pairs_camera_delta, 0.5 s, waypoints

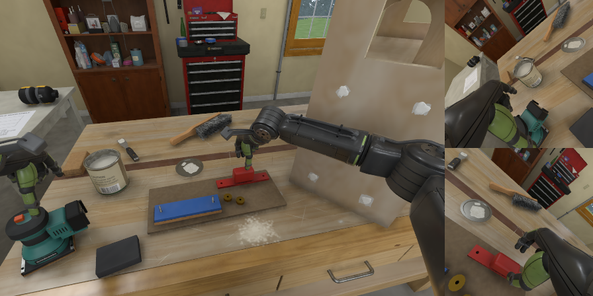R 71 39 702, -1 81 59, -25 -58 78, 48, tips 15 15 124, 24 78 125, 6 78 125, -10 40 66, -22 39 60. L -381 93 466, 0 81 58, 22 57 -79, 71, tips 15 12 123, 15 -105 124, 6 -43 74, -10 -40 66, -21 -39 60. Base. Head -12 36. Camera 557, 0 -81 -59

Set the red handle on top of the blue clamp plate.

R: position x=+1 y=+25 z=+17 rotation rx=-0.1 ry=+0.2 rz=+0.7 thumb thumb_x=+0 thumb_y=-1 thumb_z=+0 index index_x=+0 index_y=+0 index_z=+0 middle middle_x=+0 middle_y=+0 middle_z=+0 ring ring_x=+1 ring_y=+0 ring_z=+0 little little_x=+0 little_y=-1 little_z=+0 | L: thumb thumb_x=+0 thumb_y=+0 thumb_z=+0 index index_x=+0 index_y=-1 index_z=-1 middle middle_x=+0 middle_y=+0 middle_z=+0 ring ring_x=+0 ring_y=+0 ring_z=-1 little little_x=+0 little_y=+0 little_z=+0
